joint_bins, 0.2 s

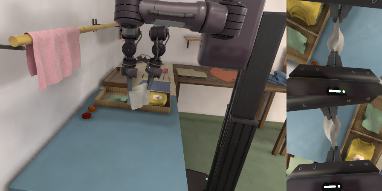R joints 89 21 -106 118 -71 -18 151, 367 -13 186, 17 10 -98, 56 -83 1, 4. L joints 94 20 -109 95 -71 3 19, 455 45 187, -2 -3 -100, -55 83 -2, 2. Torso joints 825. Base. Camera 144 895 547, 24 -88 -40, -96 -29 6

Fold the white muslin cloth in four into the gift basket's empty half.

132 141 126 131 131 129 102 11 126 124 132 122 127 128 142 0 128 128 128 128
